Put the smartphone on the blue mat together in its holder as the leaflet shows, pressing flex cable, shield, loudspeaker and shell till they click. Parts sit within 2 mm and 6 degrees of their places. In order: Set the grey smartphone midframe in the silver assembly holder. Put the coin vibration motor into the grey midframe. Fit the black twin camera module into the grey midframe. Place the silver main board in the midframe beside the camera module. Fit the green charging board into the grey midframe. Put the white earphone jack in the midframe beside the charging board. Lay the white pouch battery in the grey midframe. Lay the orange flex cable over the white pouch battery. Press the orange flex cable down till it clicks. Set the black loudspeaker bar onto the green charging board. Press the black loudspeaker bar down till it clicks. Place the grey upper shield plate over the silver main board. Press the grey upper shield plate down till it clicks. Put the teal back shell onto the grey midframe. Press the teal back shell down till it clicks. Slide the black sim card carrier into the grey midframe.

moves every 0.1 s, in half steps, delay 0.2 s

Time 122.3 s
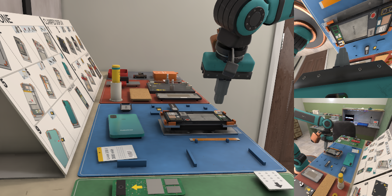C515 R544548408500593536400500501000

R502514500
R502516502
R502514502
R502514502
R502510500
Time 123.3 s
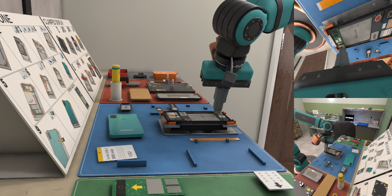C515 R545553408500593536400500501000

R502498502498502500500
R502498500498504500500
R504498500500506500500
R504498498500508500500
hold
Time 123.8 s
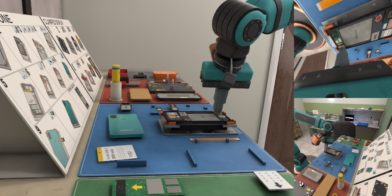C515 R545553408500593536400500502000

R502496500
R502490502
R502482502
R502478502
R502478500
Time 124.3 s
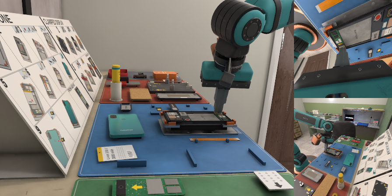C515 R545553407502593536400500505000

R500482500
R500488500
hold
hold
hold
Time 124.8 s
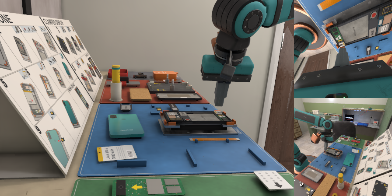C515 R545549407502593535400500505000

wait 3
R501506508500490500500
R499514514500480500500
R499520518500476500500
R499520514500480500500
R501514508
hold
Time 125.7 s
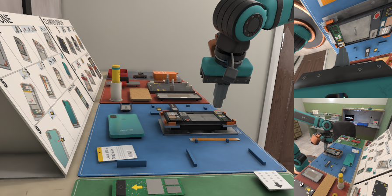C515 R544551409499593536400500496000

R500500498
R502498496
R502498494
hold
R502498496
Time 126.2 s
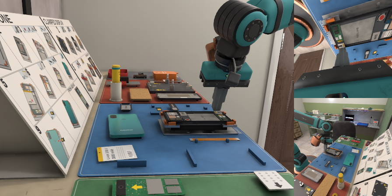C515 R544553410497593536400500491000

hold
R502490498
R502482496
R504478494
R503480492
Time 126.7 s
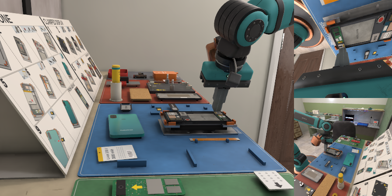C515 R544553409497593536400500491000

R504486494
R502490498
hold
hold
hold
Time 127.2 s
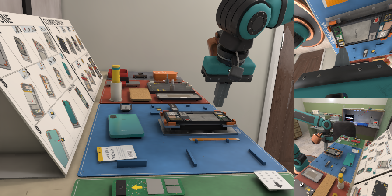C515 R544550407497593536400500491000

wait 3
R502478500
R498460496500496500500
R476452482500480500500
R451460462500460500540
R421476438500438500540
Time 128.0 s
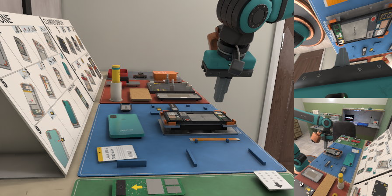C515 R544545407497593536401500490000

R402488422500420502540
R389494411500410502538
R382496407500406502500
R380498405500404502500
R380498405498404502500
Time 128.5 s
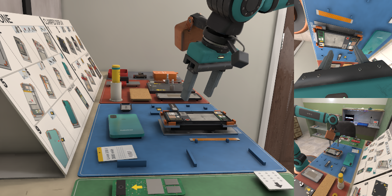C515 R524541392479593529419501441064

R380498405498404504500
R380500405498404504500
R382506409498406504500
R389518414498412502500
R412544433498430502500
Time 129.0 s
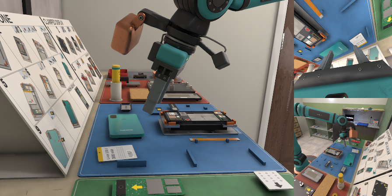C515 R495542369464593506487501401064

R440568453498450502500
R468572474496472502500
R487558491
R498534500
R502516502
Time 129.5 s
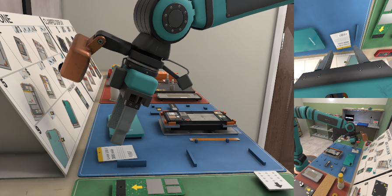C515 R482553359464593492523501403064

R502504502500500500500
hold
hold
hold
hold
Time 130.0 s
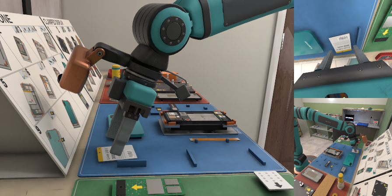C515 R482557359464593491524500403064

hold
hold
R502498504
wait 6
R502510502
R502522502
R502522502
R502512502
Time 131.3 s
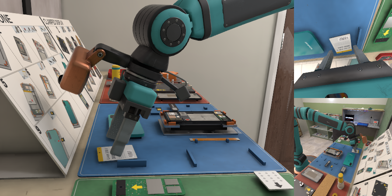C515 R482559359464593491524500403064

R502504502
hold
hold
hold
R502496502500500500491
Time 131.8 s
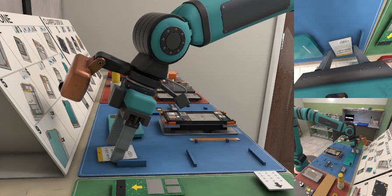C515 R482561359464593491524500403064

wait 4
R500498502500500500497
hold
hold
hold
R502476502
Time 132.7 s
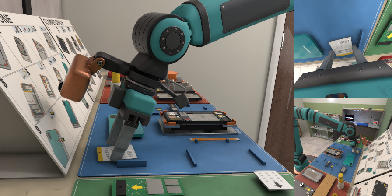C515 R482561359464593492524500403057

R504454504
R515426511
R530414524500502502500
R562426549500506502500
R590452571500508500500
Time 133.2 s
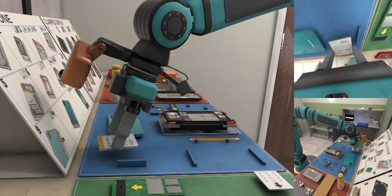C515 R483553360464593492523500403057

R611476587500510500500
R620490595500510500500
R624498599500510500500
R624498599500510500500
R622500595500510500500
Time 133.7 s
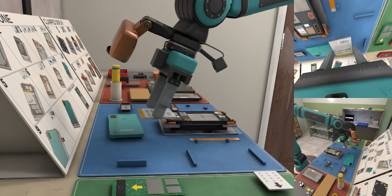C515 R504545376463593494517500401057

R616504591500510498500
R596518575500508498500
R571530555502506498500
R539536531
R517534515502502500500
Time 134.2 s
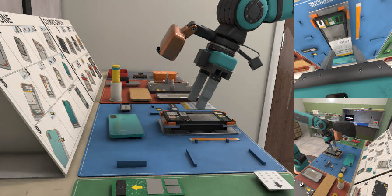C515 R528547396463593496510499401057

R504522504
R504512500
R502502500
hold
hold
